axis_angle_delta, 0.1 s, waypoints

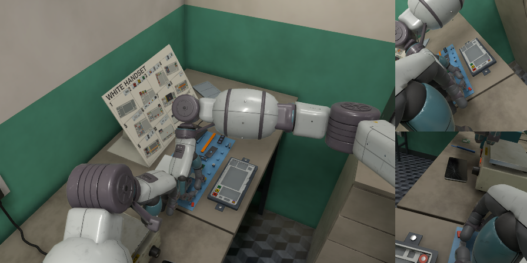R 655 -378 21, -34 2 -94, 7 100 -1, 2, tips 24 42 134, 27 75 136, 9 55 82. L 641 -190 154, 0 0 -100, -2 100 0, 30, tips 21 -33 153, 30 -83 155, 6 -83 154. Base. Camera 368 145 786, 35 -66 -66, -88 -47 0

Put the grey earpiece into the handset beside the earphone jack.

right position: -1.0 -0.2 1.0; rotation: 0.01 -0.04 -1.00 10.2; gripper: 0.0; thumb: 0.1 0.3 -0.1; index: 0.1 -0.3 -0.1; middle: 0.0 0.0 0.0
left position: 0.0 0.0 0.1; thumb: 0.0 0.0 0.0; index: 0.0 0.0 0.0; middle: 0.0 0.0 0.0
base: 0.0 0.0 0.0
